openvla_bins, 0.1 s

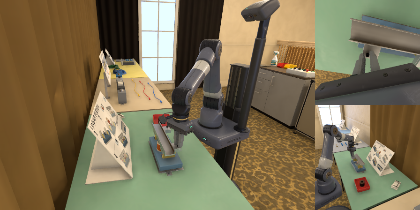R 94 172 814, -2 93 38, -67 -29 68, 15. Base. Camera 586, 2 -93 -38

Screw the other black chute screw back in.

128 128 128 128 127 128 34 128 128 128
